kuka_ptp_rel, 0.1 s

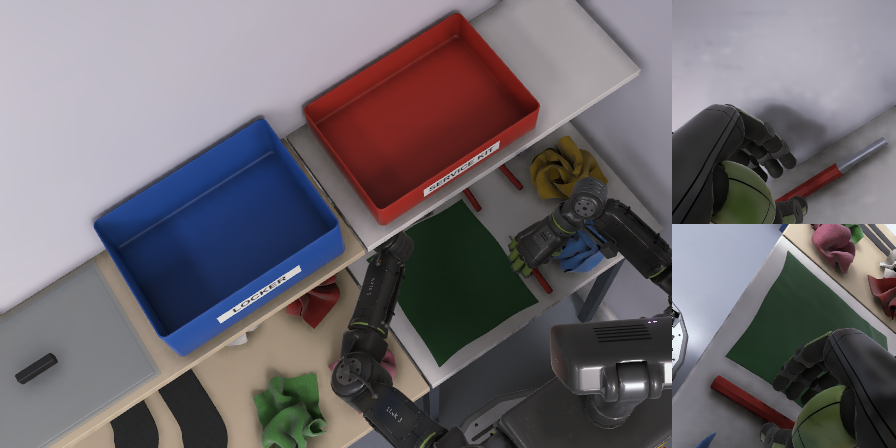R joints 7 27 -7 114 65 -98 -59, 354 -184 38, 1 0 -100, 6 100 0, 29, tips 15 25 124, 21 69 125, 4 69 126, -12 70 122, -28 72 109. L joints 59 12 -76 63 5 -53 74, 679 50 42, 34 1 -94, -94 -3 -34, 25, tips 15 -27 125, 21 -67 126, 4 -67 125, -12 -68 122, -28 -69 109. Torso joints 427. Base. Camera -57 371 1932, 36 -13 -92, -55 -83 -10

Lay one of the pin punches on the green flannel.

R: PTP_REL {A1 -0.12, A2 -0.03, A3 -0.09, A4 -0.18, A5 -0.12, A6 0.22, A7 -0.21}
L: GRIP(25.2)
